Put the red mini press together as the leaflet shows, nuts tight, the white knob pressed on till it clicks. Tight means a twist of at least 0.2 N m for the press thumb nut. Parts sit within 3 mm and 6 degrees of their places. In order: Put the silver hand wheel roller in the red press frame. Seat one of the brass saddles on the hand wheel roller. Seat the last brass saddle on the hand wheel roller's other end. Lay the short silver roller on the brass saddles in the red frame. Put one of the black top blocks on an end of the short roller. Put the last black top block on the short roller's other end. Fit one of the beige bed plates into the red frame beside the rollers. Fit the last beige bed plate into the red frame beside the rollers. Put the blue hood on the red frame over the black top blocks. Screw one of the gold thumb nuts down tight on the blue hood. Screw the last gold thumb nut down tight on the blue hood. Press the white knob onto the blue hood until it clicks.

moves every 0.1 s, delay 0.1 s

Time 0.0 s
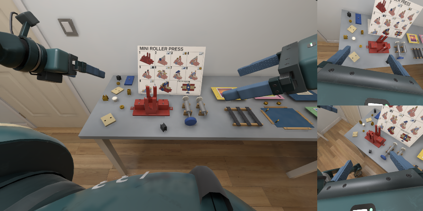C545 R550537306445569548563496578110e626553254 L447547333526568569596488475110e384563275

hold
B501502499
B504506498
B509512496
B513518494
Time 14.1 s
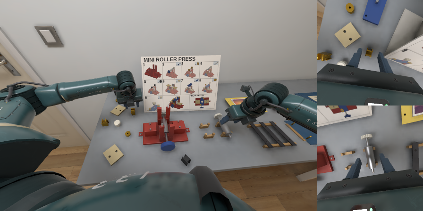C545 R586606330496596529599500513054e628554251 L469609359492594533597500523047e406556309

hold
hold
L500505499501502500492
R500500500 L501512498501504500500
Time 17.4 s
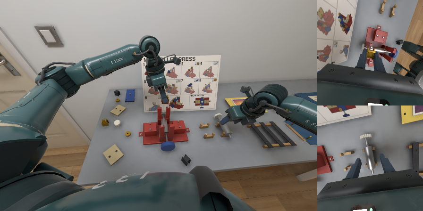C545 R587607331496596528599500512054e628554251 L512581341528595489509486401020e429549323

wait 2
L499500500
L498502499500500499500
L498504498
L498504498
L499504499
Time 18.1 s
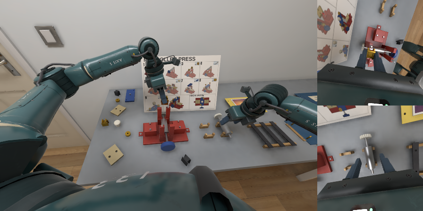C545 R587607330496596528599500512054e628554251 L512582340529595489509486401020e428549322

L500505500
L500505500
L500504500
L500504500
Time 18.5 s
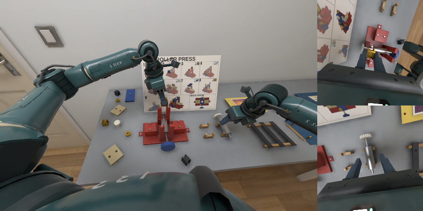C545 R587607330496596528599500512054e628554251 L511584340528595489509486401020e427550322

L500504500
L500504500
L500505500
L500505500
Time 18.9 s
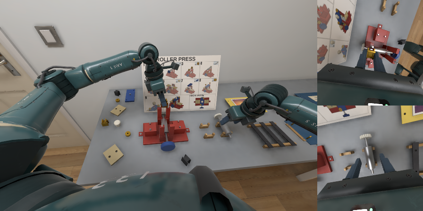C545 R587607330496596528599500512054e628554250 L511587340528595489509486401020e427551322

L500504500
L500500500
hold
hold
hold
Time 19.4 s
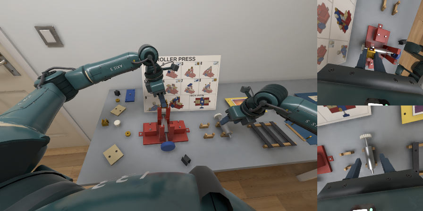C545 R587607331496596528599500512054e628554251 L511588340529595489509486401020e427552322

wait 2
L501500499
L503499498
L504499497
L504500498
L504501498
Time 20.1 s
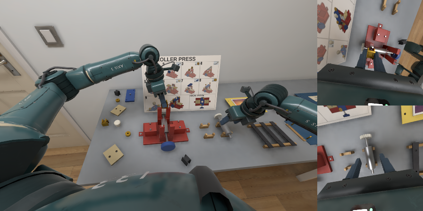C545 R587607330496596528599500512054e628554250 L512588340528596489510486401020e428551322

L503503499503501497500
L502505498506501495500
L502504498509500493500
L501503499510499493500
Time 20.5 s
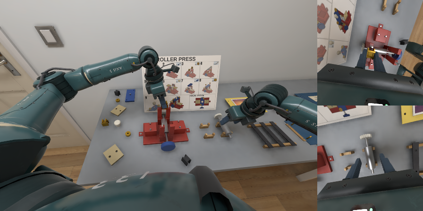C545 R587607331496596528599500512054e628554251 L512589339530595494509491401020e425552321

L502502499506499496500
hold
L502500500500500499500
hold
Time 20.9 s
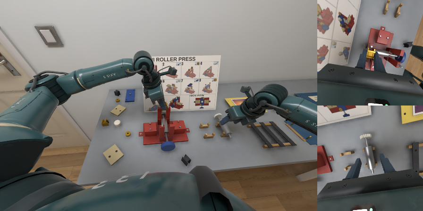C545 R587607331496596528599500512054e628554251 L511590339535594503510500400020e421553319

L502501500
L502505500
L502512500
L502520500
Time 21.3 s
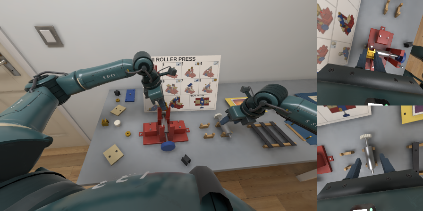C545 R587607331496596528599500512054e628554251 L511591339535594503510500400020e421554319

L502526500
L503525500
L503522499
L503515499
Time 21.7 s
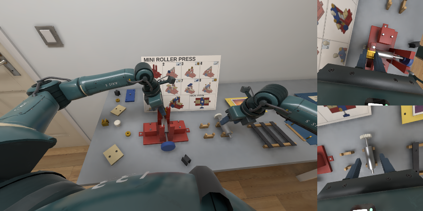C545 R587607330497596528599500512054e628554251 L511600339535593503510499400020e420558318

L503509499500500500511
hold
L502502500
hold
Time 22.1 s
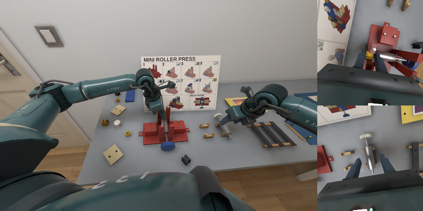C545 R587607330496596528599500512054e628554251 L512604339536593503510500400031e421559317

L499499500
L498494500
L495489500
L484485500
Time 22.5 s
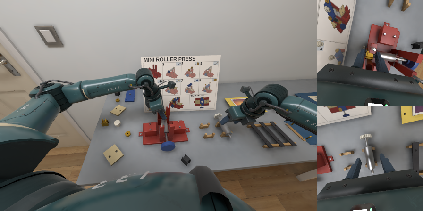C545 R587607330496596528599500512054e628554251 L512603339536593503510500401031e420559317

L471484500500499500516
L456490500
L443498500500498500500
L437502500
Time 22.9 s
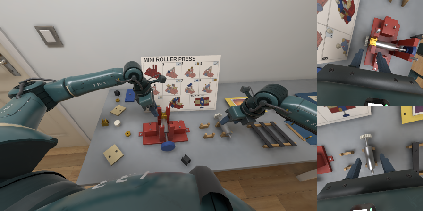C545 R587607331496596528599500512054e628554251 L499598339536593504511500401044e410555312

L435505499499498501500
L435506500499498501500
L434508500500498501500
L434509500500498501500
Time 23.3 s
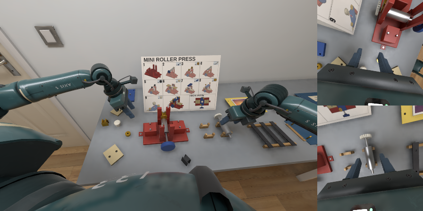C545 R587607330496596528599500512054e628554250 L472599339535594505514500401047e390548294

L436510499500498501500
L444512499500498501500
L454513499
L470512500
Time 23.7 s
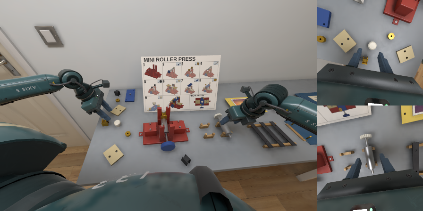C545 R587607331496596529599500512054e628554251 L445604338534594506517500402047e380538277

L486510500
L495506500
hold
hold
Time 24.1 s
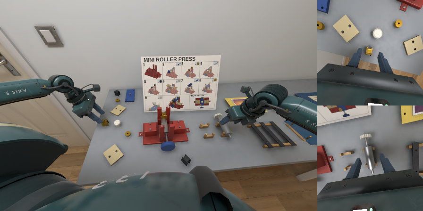C545 R587607330496596528599500512054e628554250 L436608338534594506518500402047e379536274

hold
hold
L501505500499497500492
L501511500499495501500
L501518501499496501500
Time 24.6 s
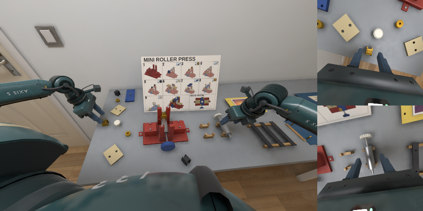C545 R587607331496596528599500512054e628554251 L436610338533594507520500402040e379536274

L501520501500497501500
L500517500
L500510499500499500461
L500505500
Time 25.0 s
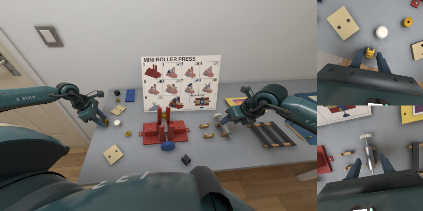C545 R587607330496596528599500512054e628554251 L437617339532594507524499403035e380538277

L500502500
hold
L500499499
L501495499
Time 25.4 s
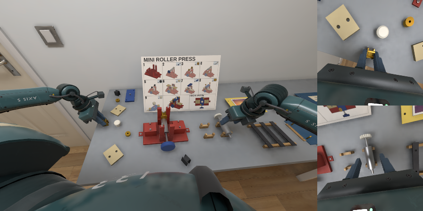C545 R587607331496596528599500512054e628554251 L437618339532594508525500403020e380538277

L503488500
L511478498500501500500
L522471494499502500500
L536469490498502501500
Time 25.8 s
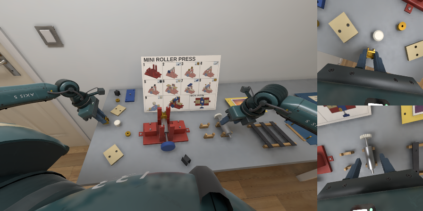C545 R587607330496596528599500512054e628554251 L440611338532595507524499403020e380537276

L548470487497502501500
L555470485497503501500
L556471485497503500500e519516535
L557472484497503500500e525513540
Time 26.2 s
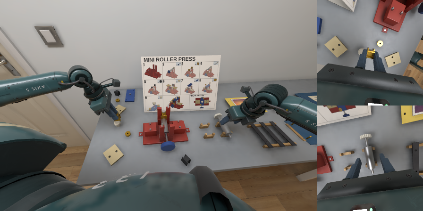C545 R587607330496596528599500512054e628554251 L461598331530595502520495402020e383542284

L558473484496503501500
L558475483496503501500
L559477483497503501500
L560481482497503501500
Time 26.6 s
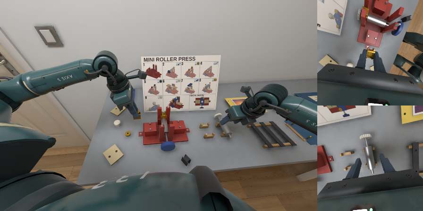C545 R587607330497596528599500512054e628554250 L486586324528596495515490402020e397548303

L559486482497503501500
L551495484497503501500
L541502488498502500500
L525506493
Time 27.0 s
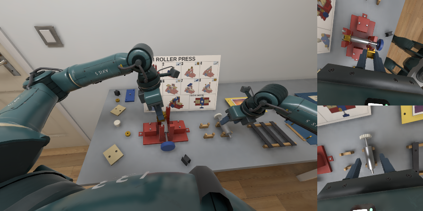C545 R587607330496596528599500512054e628554251 L509582317526596490511486402020e421550320

L511506496500501500500
L504504499
hold
hold
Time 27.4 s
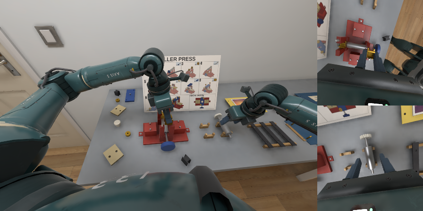C545 R587607331496596528599500512054e628554251 L515584316526596489510486401020e429552322

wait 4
L499501499499500499500
L498502498
L496503498500501499500
L497504499500501499500
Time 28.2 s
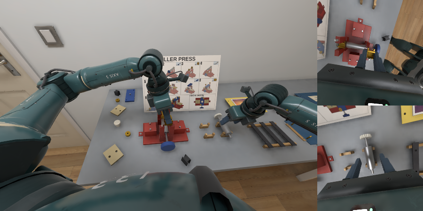C545 R587607330496596528599500512054e628554250 L514585315526596488510485402020e428553322

L499505500
L500505500
L500505500
L500505500
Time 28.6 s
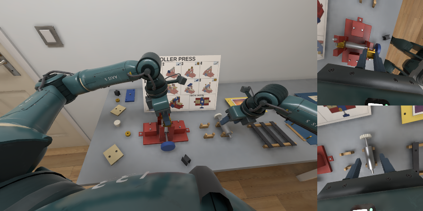C545 R587607330496596528599500512054e628554250 L513587315527595488509485402020e426554321

L500500500
hold
hold
hold
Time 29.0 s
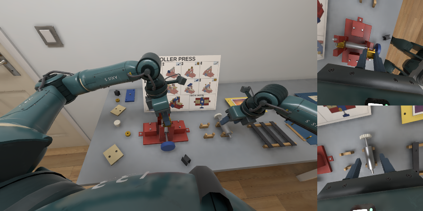C545 R587607330496596528599500512054e628554250 L513587315527595488509485402020e426554321

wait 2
L502499498
L504499496
L503500497
L503501498
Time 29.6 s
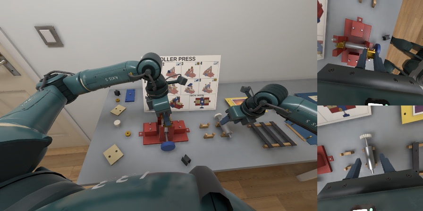C545 R587607330496596528599500512054e628554250 L514587315527596488509486401020e427554321

L502503498502501497500
L501505497506500495500
L501505497509500494500
L500504498509499494500
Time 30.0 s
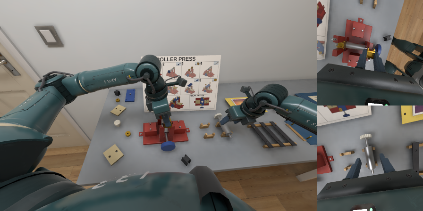C545 R587607330496596528599500512054e628554250 L514588314529595494509491401020e425554321

L501502498505499496500
hold
L501500499
hold
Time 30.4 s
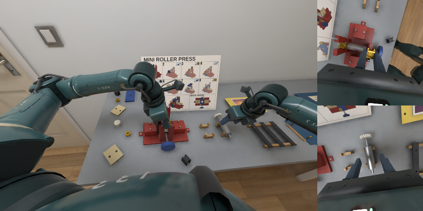C545 R587607330496596528599500512054e628554250 L513589314534594503510499401020e423555319

R500501500500500500492 L501501499
R499506500500501500500 L501506499
R498512500500502500500 L501513499
R498518500501502500500 L501521499
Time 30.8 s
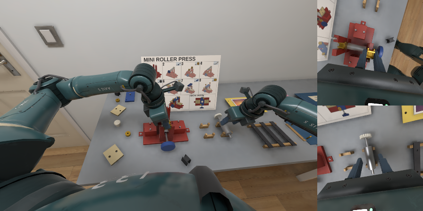C545 R586609331497596528599500512046e628555251 L514590314534594503510499401020e422555319

R498522500 L501526499
R499518500500501500500 L501527499500501500500
R500512500 L502524498
R500506500 L502516498
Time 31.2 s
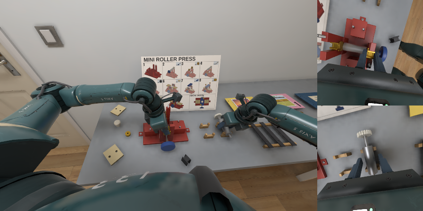C545 R586616331497596529600500510046e627558251 L514600314534594503510499401020e421560317

R500502500500500500460 L502509498499500499511
R500500500500500500460
R500500500500500500460 L501502499
hold
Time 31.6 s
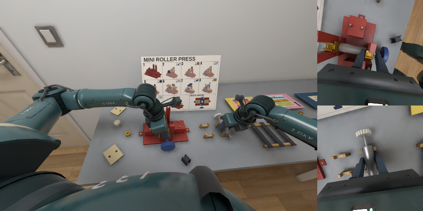C545 R586618331498596529600500509028e626559251 L514604314535594502510499401031e421562316

hold
hold
R500499500
R500494500 L498495500
R498487500 L495489500
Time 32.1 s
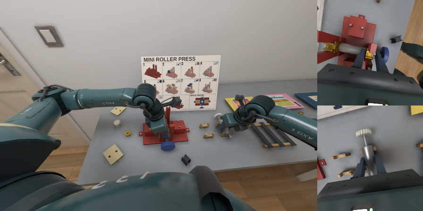C545 R586618330498596529600500509027e626559251 L514604314535594502510498401031e421562316

R493475501 L485486499
R485466500 L472486499500498500500
R473460499 L457492502500493500500
R463459499 L445499508500486500516
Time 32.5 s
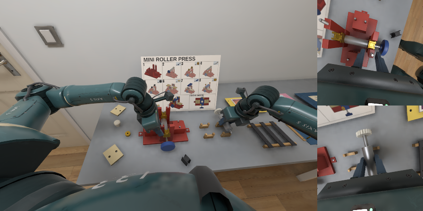C545 R581606330498596529600500509027e626556252 L505598314535594503513499401031e414559314

R455462499 L440500516500476500500
R450467498 L440499525500468499500
R446473498 L442499533501463499500
R443478498e470488533 L443498538501460500500
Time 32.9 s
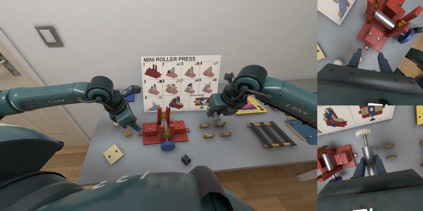C545 R560591330498596529600499509027e619551263 L479598322532593517550498414047e391550296

R442483498e466489532 L447497542501459500500
R441487498e461492531 L449497546501459500500
R441492499500499501500e458495528 L453498549501459500500
R442497499e455498525 L456498552501458500500
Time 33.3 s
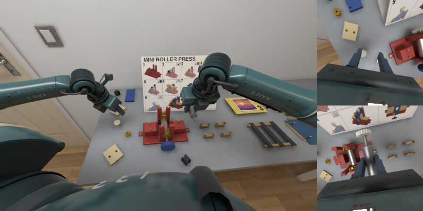C545 R538585329498596529600499509027e604546278 L459597338519593531588498452047e384542284

R451503498e460499519 L461499554501459501500
R462507498 L465501556501459501500
R478507499 L472503558501459501500e526517535
R490506500 L479505558501459501500e534517540
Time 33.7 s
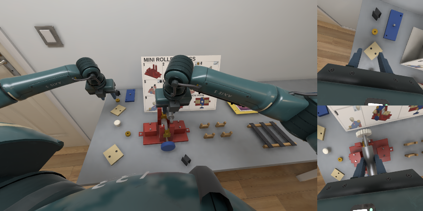C545 R515586328497596529599500510027e587546286 L439597365494593536598498521047e388546291

R497503500 L487508556501461502500e543515544
R499501500 L495511553501463502500
L501513546502467502500
L506515539501472502500
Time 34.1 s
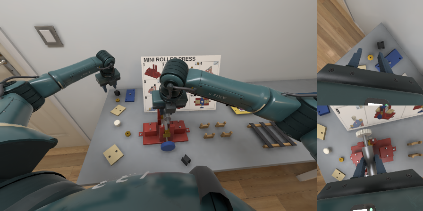C545 R513588328497596529599500510027e585547287 L434602390474593526569499572047e406553309

L507514529501479502500
L506511517501488501500
L504507507501495501500
L503503502
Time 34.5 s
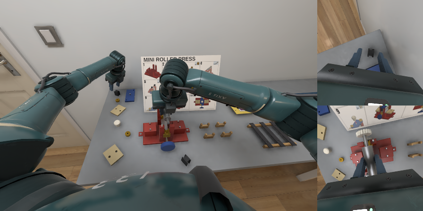C545 R513588328497596529599500510027e585547287 L435607400466592518547500588047e425555320

hold
hold
hold
R500503499499501499500
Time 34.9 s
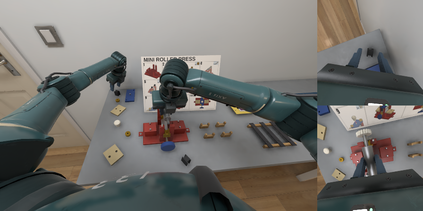C545 R513588328497596529599500510027e585547287 L436608401465592518547500588047e427555321

R500509499498501499500
R499517499497500499500
R499522499
R500520500499500500500
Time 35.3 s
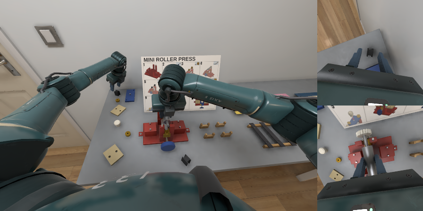C545 R513594328499597526600499509027e584549287 L436608401465592519547500588047e427555321

R500514500
R500508501
R500505501501500500500
R500504501503500500500
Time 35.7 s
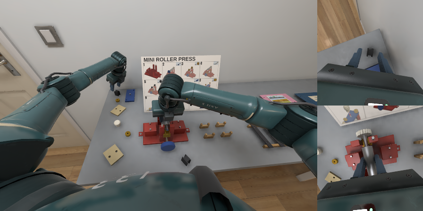C545 R513600328499597525600499509027e583553286 L436608401465592519547500588047e427555321

R500505500504500500500
R500506499503500500500
R500506499
R500506500
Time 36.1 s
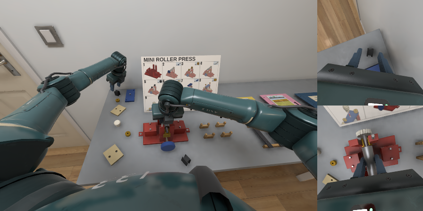C545 R513603329499596529600498509027e584554286 L436608401465592519547500588047e427555321

R500505500
hold
hold
L500505501500498500492
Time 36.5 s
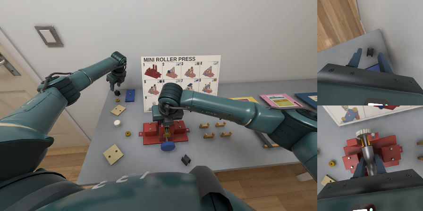C545 R513605329499596529600498509027e584555286 L436608401465592519547500588047e427555321

L501511502500497500500
L501518502500497500500
L501520501500497500500
L500517501
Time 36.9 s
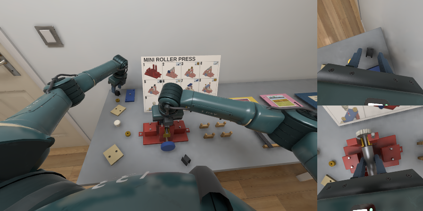C545 R513605329499596529600499509027e584555286 L436614401465592517543500590044e430557322

R500501500500500500513 L500511500500500500461
L500505500
R500501500
hold
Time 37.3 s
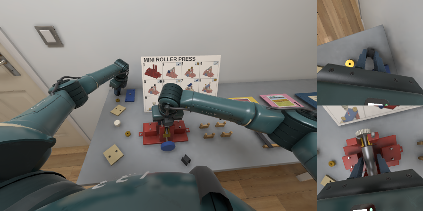C545 R513605329499596529600498509040e584555286 L436618402465592517542500591020e432559322

R500499500 L500499500
R500495499 L500494500
R501488499 L501487499499502500500
R504478499500498500500 L506475495497508499500
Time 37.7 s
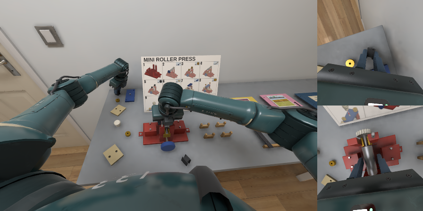C545 R513604328499596529600498509040e584555286 L436617401465592517543500591019e431559322

R508469498500495500507 L512466491493515498500
R515463494500492500500 L519460485489525496500
R520464488500488501500 L526458480486533495500
R524477478500485501500 L532459475485538495500
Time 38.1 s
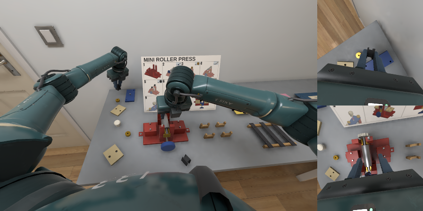C545 R518590326496596529598499519047e589549285 L443601396473595515568507573019e426553321

R525493469500483500500 L536463471486540494500
R522512462499482500500 L539469469488541493500
R517526458499482500500 L542473467489541492500
R514534457500483500500 L544479465491541491500
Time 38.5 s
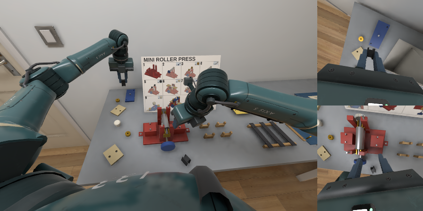C545 R528589312487596527590500543047e604548277 L458585383489599509598509519019e421548320

R512536459500486500500 L546483463493542490500e498494500
R509532465499491500500 L547488462495542490500e500494501
R507527473499495500500 L548492462496542489500e502499501
R505519483 L549497461498542489500
